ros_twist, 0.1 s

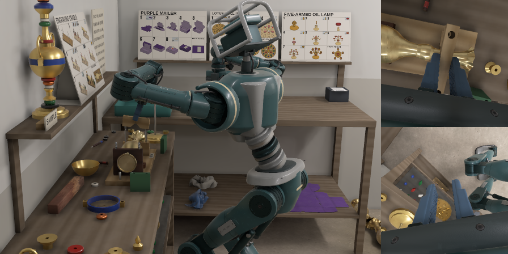R 321 -320 952, -2 0 -100, -100 0 2, 23. L 434 163 932, 29 17 -94, 48 -88 -1, 15. Base. Camera -806 1755 1420, 51 -82 -25, -85 -53 1

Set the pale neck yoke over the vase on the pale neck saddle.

right_twist: {linear: {x: 0.000, y: 0.000, z: 0.000}, angular: {x: 0.00, y: 0.00, z: 0.00}}
right_gripper: {position: 0.023}
left_twist: {linear: {x: 0.008, y: -0.002, z: -0.010}, angular: {x: 0.00, y: 0.00, z: 0.00}}
left_gripper: {position: 0.000}
cmd_vel: {linear: {x: 0.000, y: 0.000}, angular: {z: 0.00}}
